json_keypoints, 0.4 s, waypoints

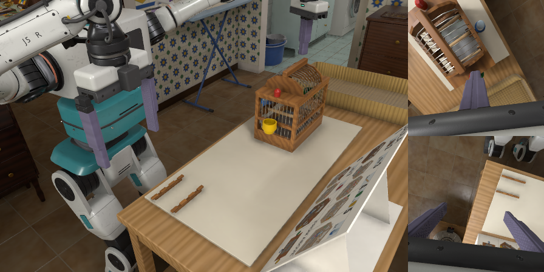R 419 -260 320, 0 0 -100, 0 100 0, 128. L 518 488 280, 0 0 -100, -84 54 0, 0. Base. Camera 838 -610 670, -47 69 -55, 84 54 -5
{"right": {"points": [419.4, -259.6, 439.5, 419.3, -333.5, 319.5, 419.4, -185.5, 319.6]}, "left": {"points": [518.2, 487.4, 400.3, 509.8, 493.0, 280.3, 526.6, 482.3, 280.3]}, "base": [0.0, 0.0, 0.000]}

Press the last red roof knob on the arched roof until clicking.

{"right": {"points": [419.7, -259.3, 439.3, 419.6, -333.3, 319.3, 419.7, -185.3, 319.4]}, "left": {"points": [446.6, 449.4, 427.6, 403.5, 476.1, 307.9, 487.4, 422.5, 307.2]}}
